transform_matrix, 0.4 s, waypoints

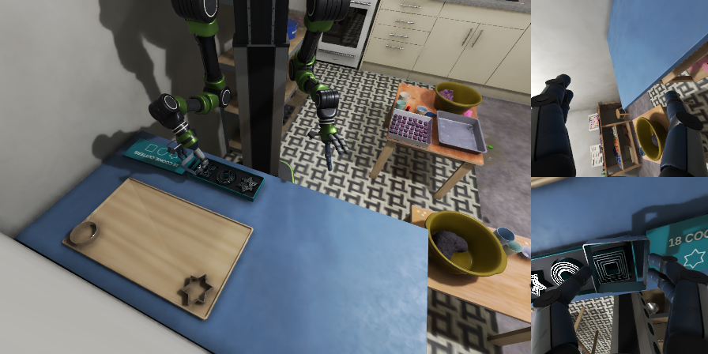R 371 -280 889, 0 0 -100, -54 -84 0, 76, tips 0 -48 146, 12 46 147, -12 45 147. L 422 274 941, 94 14 -32, -31 -5 -95, 126, tips 0 75 145, 12 -74 147, -12 -74 147. Base. Camera 1058 -22 1612, -64 3 -77, 3 100 1
right matrix: 0.845 -0.535 0.002 0.371 -0.535 -0.845 0.000 -0.280 0.002 -0.001 -1.000 0.889; gripper: 0.076; thumb: 0.000 -0.048 0.146; index: 0.012 0.046 0.147; middle: -0.012 0.045 0.147
left matrix: 0.148 -0.313 0.938 0.422 -0.989 -0.047 0.141 0.274 0.000 -0.948 -0.317 0.941; gripper: 0.126; thumb: 0.000 0.075 0.145; index: 0.012 -0.074 0.147; middle: -0.012 -0.074 0.147
base: 0.000 0.000 0.000

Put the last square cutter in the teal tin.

right matrix: 0.900 -0.436 0.002 0.358 -0.436 -0.900 0.000 -0.246 0.001 -0.001 -1.000 0.866; gripper: 0.061; thumb: 0.000 -0.041 0.146; index: 0.012 0.041 0.147; middle: -0.012 0.040 0.147
